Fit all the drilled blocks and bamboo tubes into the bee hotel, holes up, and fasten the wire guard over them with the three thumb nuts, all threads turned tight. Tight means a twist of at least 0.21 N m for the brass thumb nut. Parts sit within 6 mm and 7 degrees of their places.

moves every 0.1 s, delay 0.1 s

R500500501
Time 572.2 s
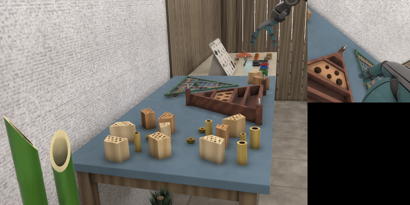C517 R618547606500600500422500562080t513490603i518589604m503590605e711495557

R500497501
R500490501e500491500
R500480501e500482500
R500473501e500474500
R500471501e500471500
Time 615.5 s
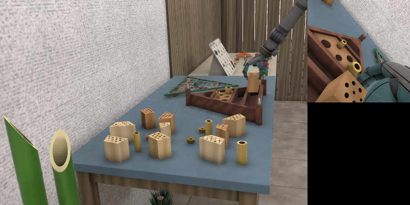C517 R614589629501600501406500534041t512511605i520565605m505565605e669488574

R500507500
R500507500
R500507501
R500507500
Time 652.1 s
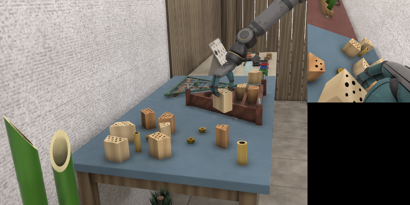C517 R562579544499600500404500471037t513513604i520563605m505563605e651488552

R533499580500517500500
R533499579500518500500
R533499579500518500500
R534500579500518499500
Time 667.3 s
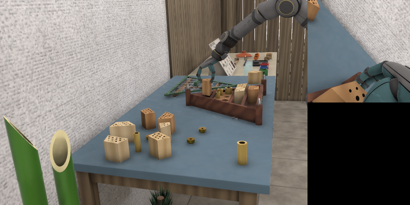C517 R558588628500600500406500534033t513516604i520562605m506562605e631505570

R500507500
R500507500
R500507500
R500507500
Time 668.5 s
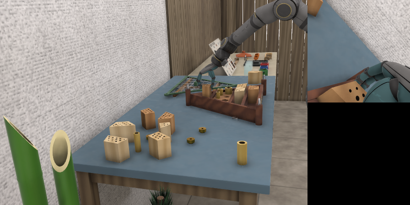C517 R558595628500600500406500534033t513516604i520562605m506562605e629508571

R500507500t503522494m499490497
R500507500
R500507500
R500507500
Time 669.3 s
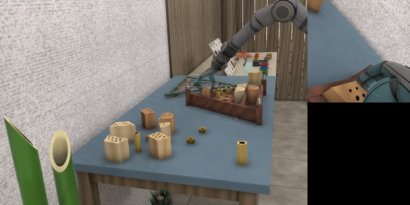C517 R558599628500600500406500534033t513516604i520562605m505562605e628509573

R500507500
R500507500
R500506500
hold
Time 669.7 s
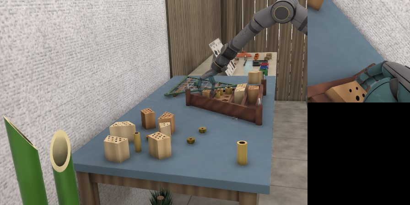C517 R558602628500600500406500534033t513516604i520562605m505562605e628510574

hold
hold
R500499501t502516496i499491498m500492498
R500497501t501506499i500497499m500497499
Rt500499500i500501500m500501500
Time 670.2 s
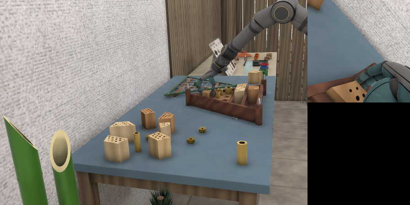C517 R558602628500600500406500534034t513515604i520562605m505562605e628511574

R500495500t500499500i500502500
R500486498t500499500i500502500m500502500
R501477493500499500500t500498500i500502500m500503500
R501475473500497500500t500497500i500503500m500503500
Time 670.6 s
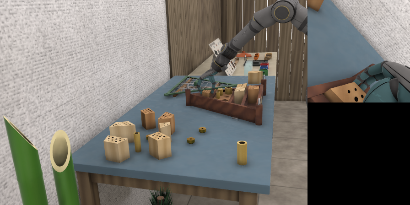C517 R558599627500600500406500534039t513513604i521564605m505564605e628509573

R502478451500496500500m500502500
R503486431500495500500t500499500
R503493420500494500500e519472465
R504497415500493500500t499501500
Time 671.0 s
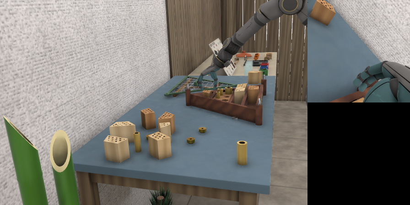C517 R558593610499600500404499529043t513511604i520567605m505566605e633501565

R504499414500493499500
R504500413500493499500
R505500414500493499500
R504500414499494500500
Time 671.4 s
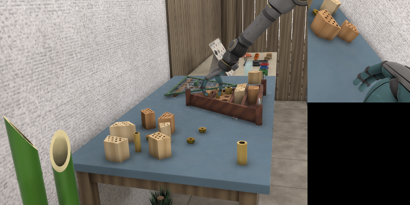C517 R559593587500600500403500523042t512512604i520567605m505566605e638496557

R504500414499494500500
R504501414499494500500
R504500414500493500500t500501500i499499500
R504500414500493500500
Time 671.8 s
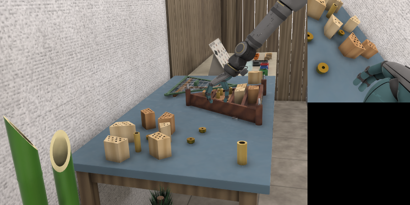C517 R560593560500600500401500517042t512512604i520567605m505566605e642493547

R504500413500493500500
R503499413500493500500
R503499412500493500500
R503499412500493500500e525524436
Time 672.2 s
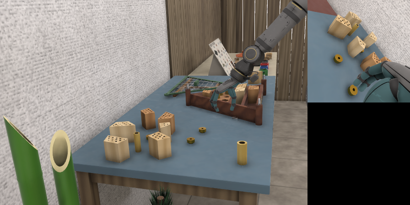C517 R561593534500600500401500510041t513512604i520566605m505566605e646495530

R504499412500493500500e527528440
R504499412500493500500e528532445
R504499413500493500500e526534451
R504500414500493500500e523536457
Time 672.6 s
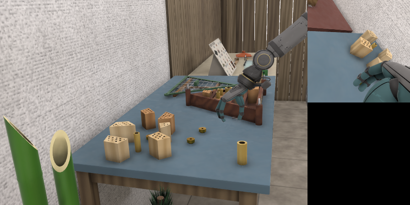C517 R562593507500600500400500503041t513512604i520566605m505566605e653503511

R504503419499494501500e518536464
R504510436499495501500
R503516456
R502515477500498500500
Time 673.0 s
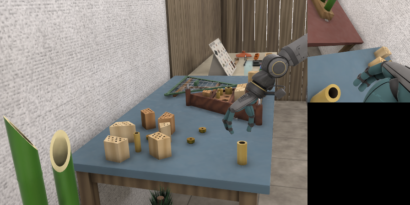C517 R563595484500600500400500497041t513512604i520566605m505566605e659514499

hold
hold
hold
hold
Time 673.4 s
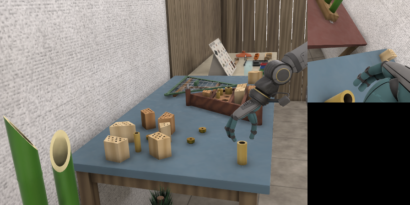C517 R563598479500600501400500496041t513512604i520566605m505566605e660518496

R498506501499500500500
R498512502
R498518502
R499519502
R499514501
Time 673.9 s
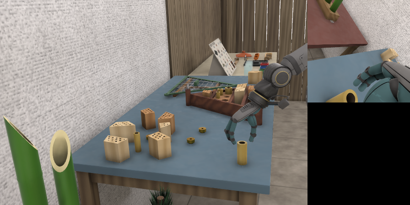C517 R563601479500600500400500496041t513512604i520566605m505566605e658518496

hold
hold
hold
hold
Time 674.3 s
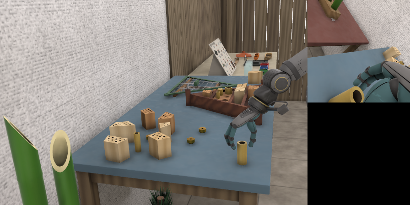C517 R563604479500600500400500496041t513512604i520566605m505566605e657520496

Rt500503500i500497500m500498500
Rt500505500i500495500m500495500
hold
Rt500504500i500495500m500496500
Rt500504500i500495500m500496500
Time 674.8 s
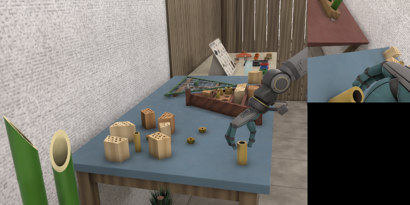C517 R563604479500600500400500496032t513516604i520561605m505562605e657520496

Rt500504500i500495500m500496500
Rt500504500i500495500m500496500
Rt500501500i500497500m500496500
R500500501t500499500i500501500m500496500
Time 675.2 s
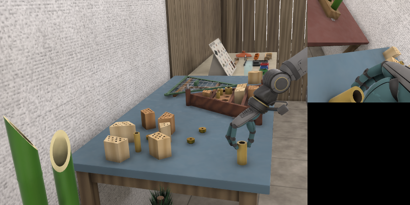C517 R563604479500600500400500496025t513519605i520557606m505558605e657520496

Rt500504499i500498499m500499499
Rt501511498i500495499m500498499
Rt501513498m500498499
R500498502t501511498i499495499m500496499
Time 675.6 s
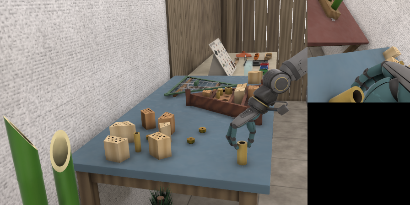C517 R563605479500600500400500496024t513520604i520556605m505557605e657520496

R500489506i499493499m500495499
R500479514i499493498
R502474535
R503475557500501500500
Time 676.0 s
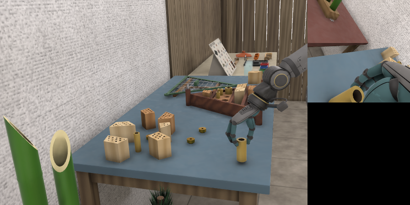C517 R563600483500600500400500496023t513521605i520556605m505557605e657516498

R504481576500502500500
R506486586500503500500t501512497m500495498
R506489590500503499500t501513497i499493498
R507491591500503499500t501515496i499492498m500494498
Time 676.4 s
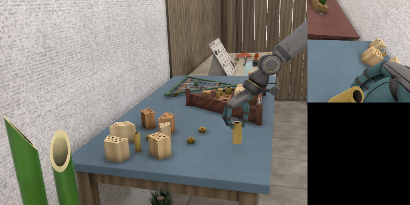C517 R564595503499600499400499498023t513521605i520556605m505557605e655504508

R507491591
R508491591500502500500
R508490590500502500500t502515496i498492498
R508490590501503500500
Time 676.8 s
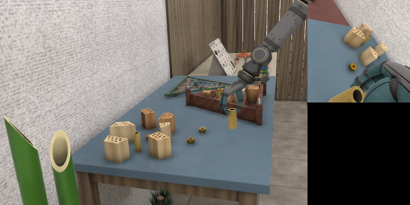C517 R566593530500600499400500500022t512521604i521556605m505557605e649492531

R509489591501503500500e508490559
R509490591501503500500e509494549
R510490592500503500500e509497540
R511491593500503500500e506499532
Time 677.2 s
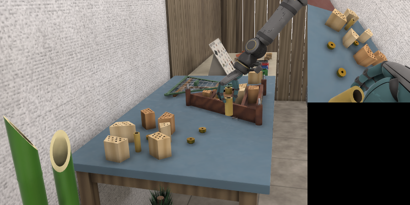C517 R569590557500600500400500503022t513521604i520556605m505557605e651488551

R512491593e502502527
R512491593500503500500e498504524
R512493591500503500500e494506524
R512494588e490509525
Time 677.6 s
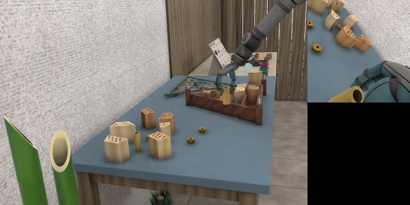C517 R572587585500600499400500505022t513521604i520556605m505557605e652489560

R511500575501502500500
R509506558
R506508536
hold
